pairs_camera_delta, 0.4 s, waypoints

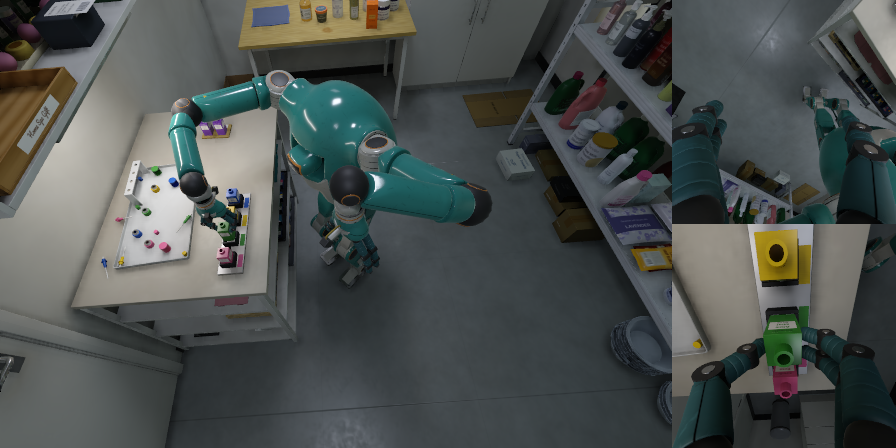R -389 11 1089, 6 52 85, 100 -8 -2, 33, tips 0 -26 145, 12 24 146, -12 24 146. L 35 53 764, 5 52 85, -68 -61 41, 126, tips 0 75 145, 12 -74 147, -12 -74 147. Base. Camera 1874, -5 -52 -85

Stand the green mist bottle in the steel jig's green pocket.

R: position x=+1 y=+4 z=+5 rotation rx=+0.0 ry=+0.3 rz=+0.4 grip=-15 thumb thumb_x=+0 thumb_y=+13 thumb_z=-4 index index_x=+0 index_y=-10 index_z=-3 middle middle_x=+0 middle_y=-9 middle_z=-3 | L: position x=+0 y=+0 z=+0
